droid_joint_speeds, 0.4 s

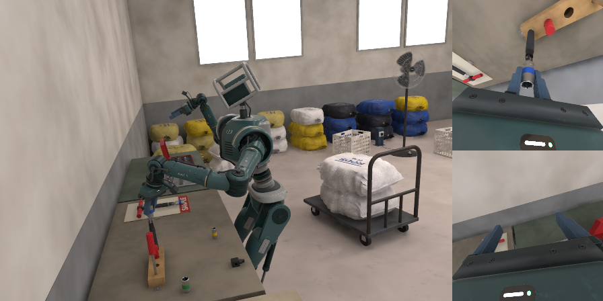R joints 4 67 59 127 -109 95 17, 363 -485 463, 91 -14 -40, -14 -99 5, 110. L joints 66 63 -54 94 85 -85 -14, 522 342 211, 29 -22 -93, 65 76 2, 23. Torso joints 403. Base. Camera 416 1596 747, -17 -95 -25, -98 20 -9

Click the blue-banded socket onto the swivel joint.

[0.00, 0.01, -0.01, 0.00, 0.00, -0.01, 0.01, 0.00, -0.03, -0.01, -0.01, -0.01, -0.01, 0.03, -0.01, 1.00, -0.001, 0.000, 0.000, 0.000]
